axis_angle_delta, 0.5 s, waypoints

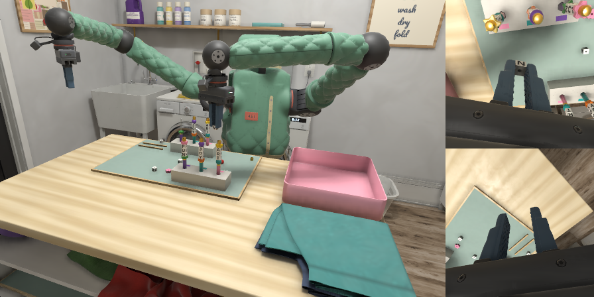R 519 -738 1150, 0 0 -100, -77 -64 0, 28. L 654 -194 1065, 1 0 -100, -60 -80 -1, 14. Camera 1542 -135 1322, -93 -3 -36, -5 100 3

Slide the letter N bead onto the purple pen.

right position: 0.0 0.0 0.0
left position: -16.7 -10.6 -1.4; rotation: 0.00 0.01 1.00 13.9; gripper: 0.9
